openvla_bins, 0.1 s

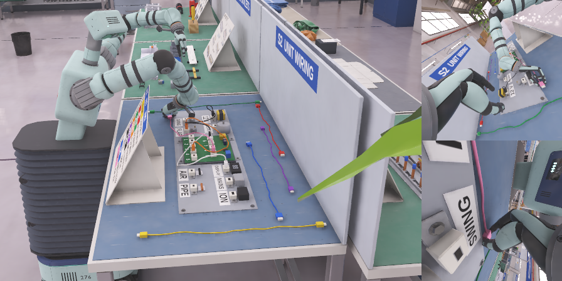R -184 -110 2278, 1 34 94, -99 14 -4, 6, tips 11 28 104, 12 55 106, 6 37 56. L -135 -401 2326, 9 97 22, -43 -16 89, 20, tips 13 -17 105, 13 -62 105, 5 -37 63. Base. Camera 1660, -2 -91 -42

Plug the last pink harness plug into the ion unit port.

128 118 123 128 126 127 0 128 128 128 128 128 128 128 128 127 128 128 128 128 128 128 63 128 128 128 128 128 128 128 128 128 128 128 128
